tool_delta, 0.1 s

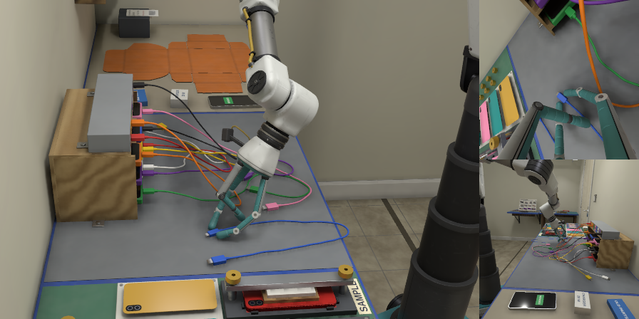R -14 730 980, -49 82 -30, 70 58 43, 46, tips 0 53 154, 15 9 200, -15 9 200. Base. Camera 1596, 3 50 86, 100 -5 0

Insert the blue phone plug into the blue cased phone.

R500505507500500500490t500500500i488493498m512493498 B500500500
